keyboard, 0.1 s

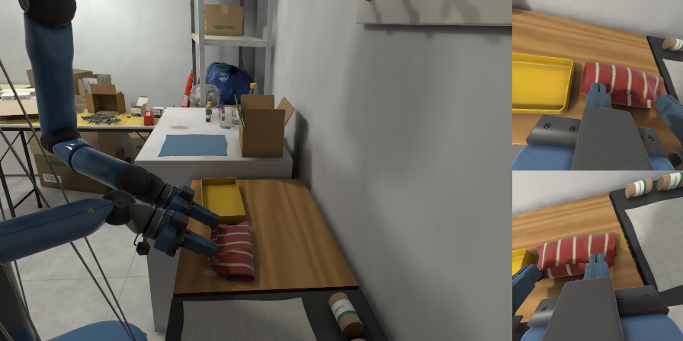R -87 484 631, 86 50 7, 7 1 -100, 2. L -95 484 759, 86 50 5, 6 0 -100, 2. Base. Camera 540, 2 40 91, 100 -4 0

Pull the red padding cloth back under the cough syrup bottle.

R> a1 x2 L> a1 f1 x1
